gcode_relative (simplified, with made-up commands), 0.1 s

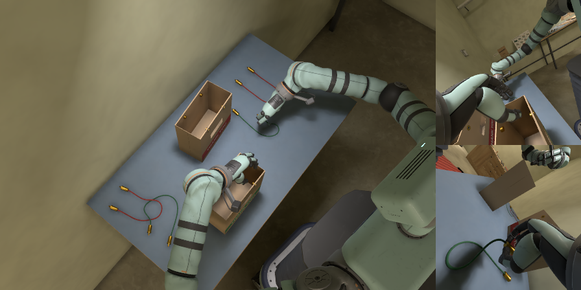R 538 -90 66, 20 26 -94, -5 97 25, 1, tips 14 29 89, 17 47 91, 5 38 53. L 401 118 233, -22 -31 -92, -29 92 -24, 32, tips 12 -17 105, 18 -62 105, 4 -62 105. Base. Camera 186 440 1310, 28 -27 -92, -68 -73 0

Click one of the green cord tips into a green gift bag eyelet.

T1 G91 G1 X-19.2 Y10.6 Z8.5 A2.1 B0.0 C0.6 S0.0
T2 G91 G1 X-1.5 Y-0.4 Z-5.2 A0.2 B0.5 C-0.7 S32.6
